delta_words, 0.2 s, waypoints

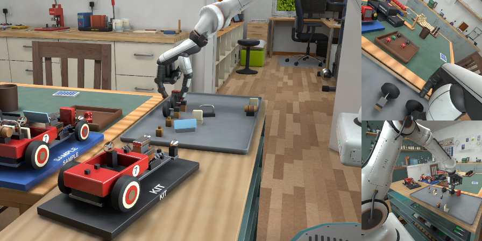R -23 323 1342, 0 100 0, -97 0 25, 21, tips 21 36 176, 22 96 178, 9 62 105, -14 57 94, -31 56 84. Base. Camera 1137, 0 30 95, 100 -1 0

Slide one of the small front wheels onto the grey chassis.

R down 3 tipaway 0 open 1t500500500i500500500m501500499r500500500l500500500 B500500500
